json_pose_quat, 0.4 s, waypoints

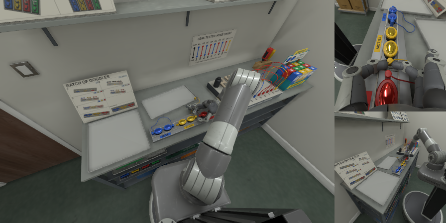R 479 -199 857, -14 82 -55, 98 18 4, 7, tips 0 -17 158, 30 103 173, 0 13 161, -30 104 173. Base. Camera 14 139 1591, 61 -15 -78, -24 -97 0
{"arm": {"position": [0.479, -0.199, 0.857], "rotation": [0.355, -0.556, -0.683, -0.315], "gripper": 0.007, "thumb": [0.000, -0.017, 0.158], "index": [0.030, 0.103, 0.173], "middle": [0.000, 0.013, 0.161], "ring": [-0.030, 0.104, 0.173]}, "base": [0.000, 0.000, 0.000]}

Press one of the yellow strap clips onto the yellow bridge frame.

{"arm": {"position": [0.479, -0.200, 0.863], "gripper": 0.000, "thumb": [0.000, -0.008, 0.153], "index": [0.030, 0.107, 0.170], "middle": [0.000, -0.003, 0.152], "ring": [-0.030, 0.107, 0.171]}}
